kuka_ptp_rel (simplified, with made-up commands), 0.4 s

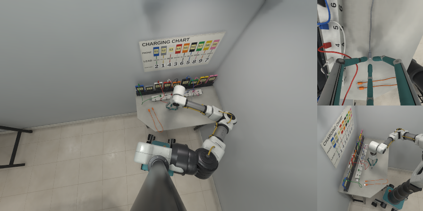R joints 59 35 -76 125 70 -95 -91, 425 -28 59, -5 9 -99, -100 5 5, 19, tips 0 -16 199, 14 8 199, -14 8 199. Torso joints 428. Base. Camera 38 5 1077, 35 7 -93, 20 -98 0

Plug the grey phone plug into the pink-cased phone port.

PTP_REL {A1 -0.94, A2 -0.08, A3 -0.95, A4 -0.81, A5 -1.40, A6 1.04, A7 -1.09}
GRIP(19.2)
